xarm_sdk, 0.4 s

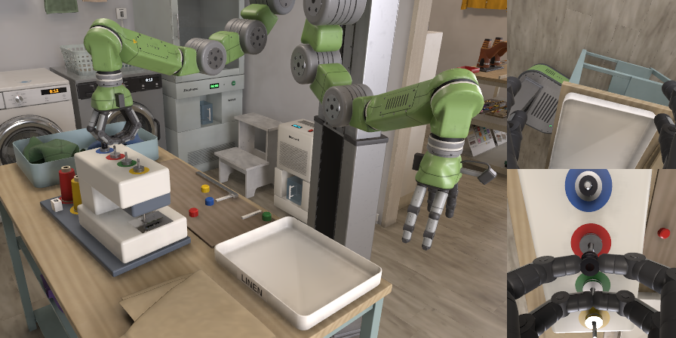R 600 81 1048, 0 0 -100, -92 -40 0, 10, tips 18 -14 130, 18 12 131, -18 7 129, -18 -6 129. L 47 587 998, 0 0 -100, 84 55 0, 126, tips 18 74 147, 18 -74 147, -18 -74 147, -18 74 147. Base. Camera 619 1169 1422, -31 -87 -39, -94 33 1
right.set_servo_cartesian([600.3, 80.7, 1047.6, 179.9, 0.0, -66.6])
right.set_gripper_position(70)
right.move_thumb(18.1, -14.3, 130.5)
right.move_index(18.4, 12.2, 130.7)
right.move_middle(-18.4, 7.3, 128.7)
right.move_ring(-18.4, -5.6, 128.7)
left.set_servo_cartesian([46.6, 586.7, 997.8, -179.9, 0.0, 123.3])
left.set_gripper_position(850)
left.move_thumb(18.4, 74.0, 146.6)
left.move_index(18.4, -74.1, 146.5)
left.move_middle(-18.4, -74.1, 146.5)
left.move_ring(-18.4, 74.1, 146.5)
base.move(0.0, 0.0, 0.0)

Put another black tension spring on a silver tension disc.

right.set_servo_cartesian([600.5, 80.9, 1036.6, 179.9, 0.1, -66.7])
right.set_gripper_position(0)
right.move_thumb(18.1, -9.7, 128.0)
right.move_index(17.4, 6.2, 127.7)
right.move_middle(-18.4, 6.3, 127.7)
right.move_ring(-18.4, -4.6, 127.7)
left.set_servo_cartesian([47.0, 587.3, 997.4, -180.0, 0.1, 123.2])
base.move(0.1, -0.1, 0.0)
